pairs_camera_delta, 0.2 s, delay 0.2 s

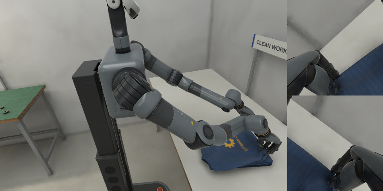R 628 276 894, 6 86 51, 100 -7 1, 2, tips 18 34 124, 24 53 126, 6 52 124, -13 47 121. L 624 175 1065, 6 86 50, -100 6 1, 5, tips 13 -32 124, 24 -52 126, 6 -54 125, -13 -50 122. Base. Camera 1655, -11 -86 -51

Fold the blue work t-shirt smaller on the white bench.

R: position x=-30 y=-24 z=-15 rotation rx=+0.0 ry=+0.5 rz=-0.9 grip=-2 thumb thumb_x=+1 thumb_y=+21 thumb_z=-8 index index_x=-1 index_y=-13 index_z=-6 middle middle_x=+0 middle_y=-6 middle_z=-3 ring ring_x=+0 ring_y=+0 ring_z=+0 | L: position x=-29 y=-23 z=-15 rotation rx=+0.0 ry=+0.6 rz=-0.9 grip=-5 thumb thumb_x=+6 thumb_y=-22 thumb_z=-8 index index_x=-1 index_y=+12 index_z=-5 middle middle_x=+0 middle_y=+8 middle_z=-4 ring ring_x=+1 ring_y=+2 ring_z=-2 | base forward=+0 left=+0 turn_left=+0.0
